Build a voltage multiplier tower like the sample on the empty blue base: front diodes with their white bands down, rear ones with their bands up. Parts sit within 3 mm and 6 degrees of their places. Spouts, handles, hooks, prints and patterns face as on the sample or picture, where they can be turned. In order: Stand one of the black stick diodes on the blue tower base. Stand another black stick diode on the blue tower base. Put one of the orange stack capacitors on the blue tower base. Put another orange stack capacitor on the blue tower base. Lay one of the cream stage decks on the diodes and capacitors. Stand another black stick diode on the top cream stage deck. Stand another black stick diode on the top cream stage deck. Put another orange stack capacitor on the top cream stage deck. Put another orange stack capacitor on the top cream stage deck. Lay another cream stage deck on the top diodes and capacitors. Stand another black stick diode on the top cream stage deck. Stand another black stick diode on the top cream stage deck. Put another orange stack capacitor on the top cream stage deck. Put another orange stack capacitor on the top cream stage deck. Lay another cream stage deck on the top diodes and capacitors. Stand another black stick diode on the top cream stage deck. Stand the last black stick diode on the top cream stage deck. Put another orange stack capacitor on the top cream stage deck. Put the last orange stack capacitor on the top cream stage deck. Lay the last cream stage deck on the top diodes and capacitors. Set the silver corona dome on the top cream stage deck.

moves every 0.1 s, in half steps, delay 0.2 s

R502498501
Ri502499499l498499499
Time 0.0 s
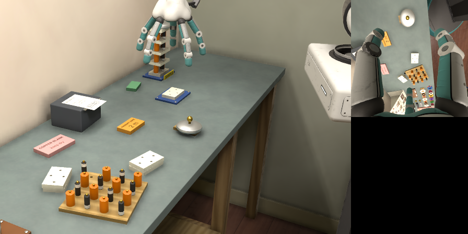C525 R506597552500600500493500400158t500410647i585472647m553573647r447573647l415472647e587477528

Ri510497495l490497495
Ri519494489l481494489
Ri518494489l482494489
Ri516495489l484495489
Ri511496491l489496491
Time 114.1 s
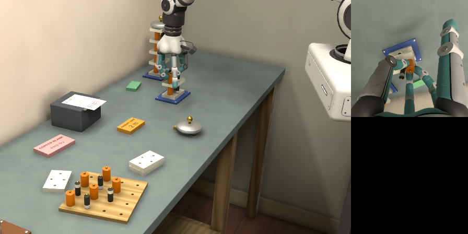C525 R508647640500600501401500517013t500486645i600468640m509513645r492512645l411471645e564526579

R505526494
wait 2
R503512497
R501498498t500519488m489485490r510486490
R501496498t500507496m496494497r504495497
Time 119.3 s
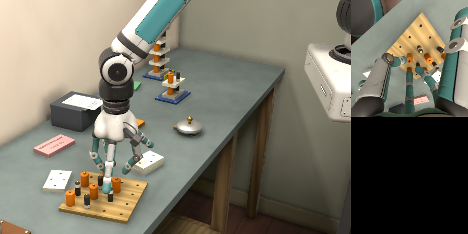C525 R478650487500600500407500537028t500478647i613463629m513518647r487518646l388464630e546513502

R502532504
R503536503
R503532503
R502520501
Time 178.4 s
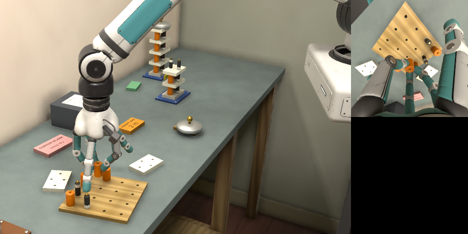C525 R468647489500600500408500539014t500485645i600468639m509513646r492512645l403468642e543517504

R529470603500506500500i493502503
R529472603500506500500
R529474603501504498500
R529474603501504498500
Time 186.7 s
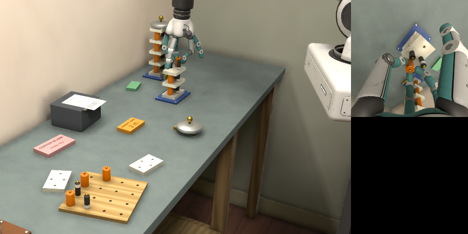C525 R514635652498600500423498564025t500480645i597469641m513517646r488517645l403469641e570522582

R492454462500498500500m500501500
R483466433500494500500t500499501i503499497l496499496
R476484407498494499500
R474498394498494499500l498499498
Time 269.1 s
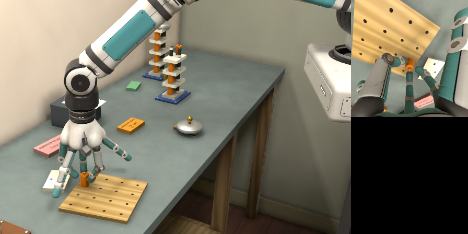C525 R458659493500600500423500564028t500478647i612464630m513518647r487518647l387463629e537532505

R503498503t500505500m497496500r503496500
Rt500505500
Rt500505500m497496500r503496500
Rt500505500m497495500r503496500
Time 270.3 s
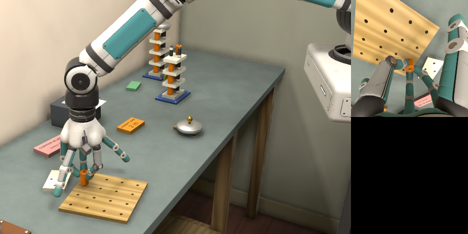C525 R457657493500600500423500564014t500485646i606466635m509513646r492512646l394465635e537531506

R527466577500492500500t500523484i494502504m488481486r512484487l506502504
R534464594500492500500i495501503l505502503
R536462601500490500500i495502503l506502503
R534464602501490498500
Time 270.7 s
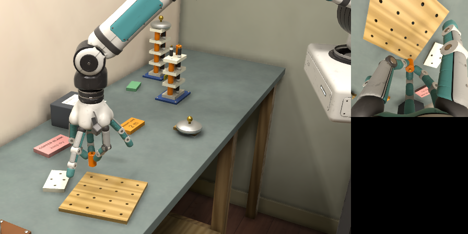C525 R462650505499600500420500560014t500486645i598468641m509513646r492512646l401468640e540523511

R534466602501490498500i496501502l505502503
R534466602501490498500l505502503
R536464603500490500500i497501501
R536464603500490500500
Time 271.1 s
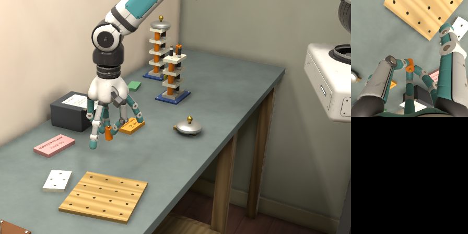C525 R469643527500600500416500554014t500486645i594470643m509513646r492512645l407470644e545512522

R534466602500490500500i497501501m487481485l501500500
R534466602501490498500
R536466601501490498500
R536464601500490500500
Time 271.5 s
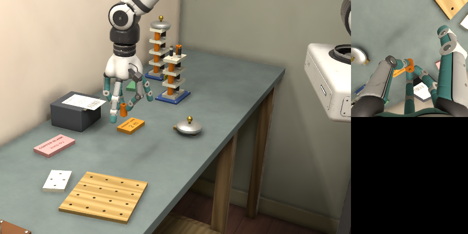C525 R477635549499600499412500547014t500485645i590471644m509513646r492512645l411471645e551505533

R534466602500490500500
R534466602501490498500
R534466602503490500500
R536466601502490501500
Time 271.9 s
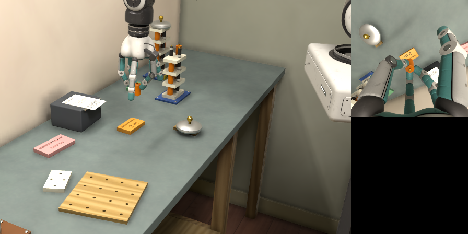C525 R484628572500600499408500540014t500485645i590471645m509513646r492512645l411471645e557501542

R536466601500490500500
R534464599501490498500
R533466601501490498500
R533466601500490500500
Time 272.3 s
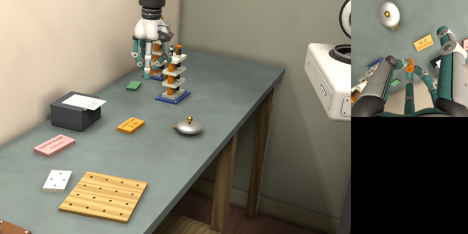C525 R492621594499600499406500533014t500485645i590471645m509513646r492512645l411471645e563499551

R536468601500490500500
R536470601502490501500
R537476602503492500500
R536486601501492498500
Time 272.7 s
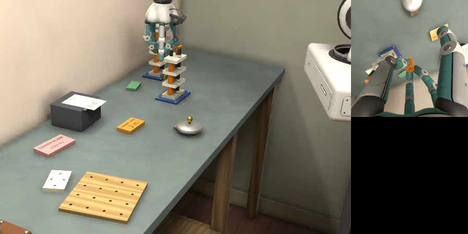C525 R499614616500600499403500525014t500485645i590471645m509513646r492512645l411471645e568500560

R530506588500490500500
R525524570502492501500
R516532540502494501500
R507532514
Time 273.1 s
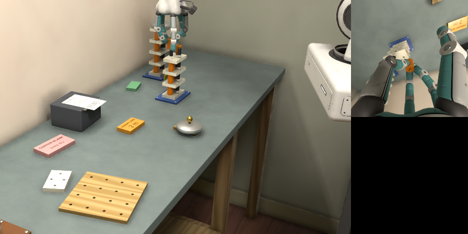C525 R506614637500600499402500519014t500485645i590471645m509513646r492512645l411471645e570506569

R502518501
hold
hold
R503498497
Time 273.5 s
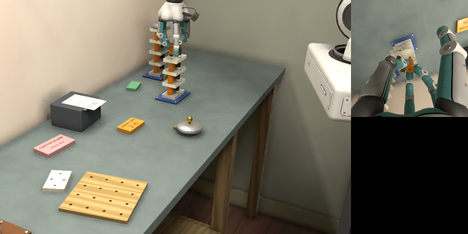C525 R507619640499600500401499517014t500485645i590471645m509513646r492512645l411471645e570511574

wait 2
R501496496
R501496493
R502498494m488480485r511484488
hold
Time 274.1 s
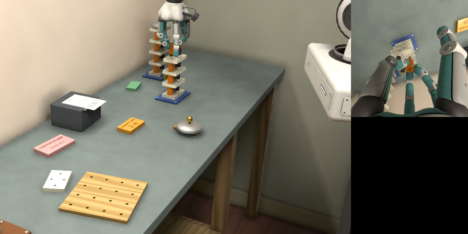C525 R507619640499600500401499517014t500485645i590471645m509513646r492512645l411471645e570510573

hold
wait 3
R501502498497500500500
R503506500
R506510500499500502500
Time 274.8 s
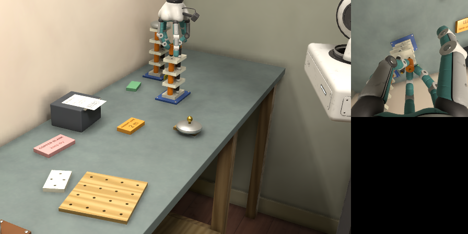C525 R508619640499600500401499517014t500485645i590471645m509513646r492512645l411471645e570510573

R504510498
R503508497
R500506497
R501504498
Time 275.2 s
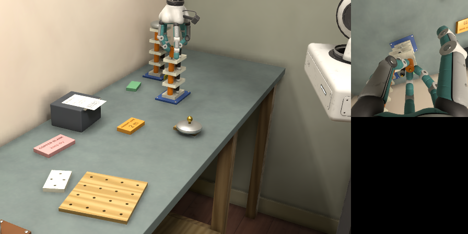C525 R508622640499600498401499517014t500485645i590471645m509513646r492512645l411471645e570511574

R501506498
R503508497
R503510497
R503512497m487479484
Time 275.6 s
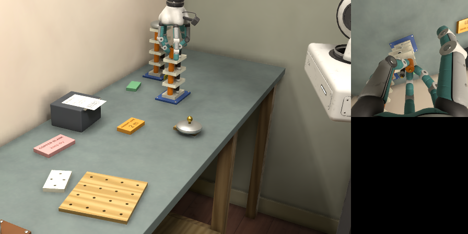C525 R508623640499600498401499517014t500486645i590471645m509513646r492512645l411471645e569512575

R503514497
R504518495
R504520495
R504522495498500499500r512484488
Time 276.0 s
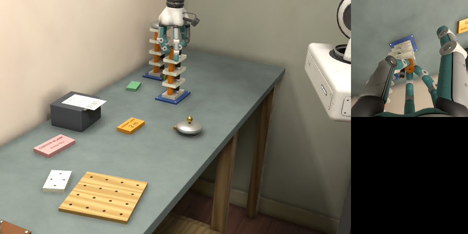C525 R508623640498600499401499517014t500486645i590471645m509513646r492512645l411471645e569512575

R505524497t500524483m486481485r513482486
R505526497
R504528495
Rt500525482m486480484r513481485
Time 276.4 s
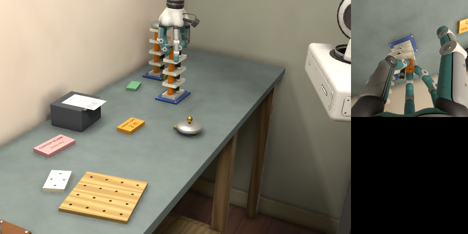C525 R508624640498600499401498517013t500486645i590471645m509513646r492512645l411471645e569513575

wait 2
R503512497
R501498498t500519487m489484489r510485489
R501496498t500507496m496494497r504495497
Rt500500499m500500499r501500500
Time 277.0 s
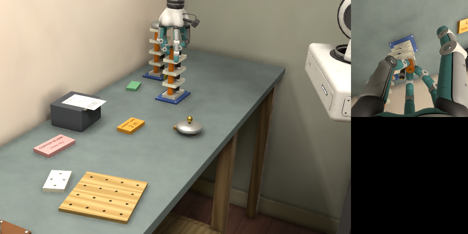C525 R508624640498600499401499517014t500486645i590471645m509513645r492512645l411471645e569513575

Rt500500499m500501500r500501500
Rt500500499
Rm500500499r500501499
Rt500498500m501502500r499502500
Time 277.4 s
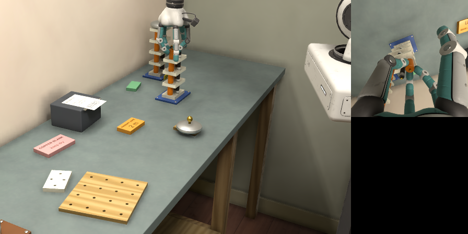C525 R508624640499600498401499517017t500483645i590471645m510514646r491513646l411471645e569513575

Rm502502500r498502500
Rr499502500
Rt500498500i509497495m501501500r498502500l491497495
R501494498t500498501i516495491r498502501l485495491
R501480498t500497501i516495490m501501501l484495490
R501462496t500496501i512496491m502503501r497503501l486496490
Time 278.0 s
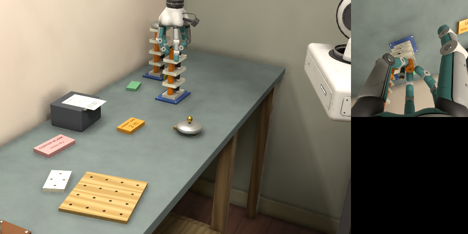C525 R508624640499600498401499517024t500481645i594469642m512517646r489516645l406469643e569513575

R496448483t500493501i508497493m504506501r496505501l491497493
R487444466500498500500t500491500i506498495m506508500r494508500l494498495
R472460437t500489500m507509500r494509500l497499497
R461484413500496500500t500489500i502499498m507509500r493509500
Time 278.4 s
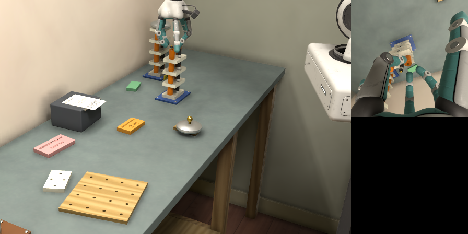C525 R507616638499600498401499517034t500474646i610464632m515520647r485520647l390464632e570509573

R456506400t500489500m507509500r493510500
R456518397500498500500t500491500m506508500r494508500
R457526399500498500500
R457528402500496500500
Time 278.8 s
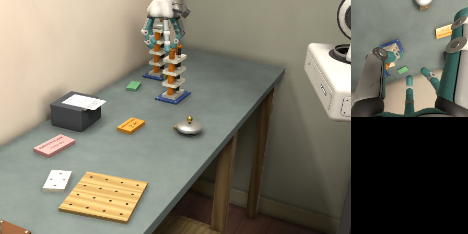C525 R498614619499600498401499514061t500461646i612463629m523531647r477531646l388464630e568503564

R457530402
R457530402500498500500
R456530403500496500500
R456530403
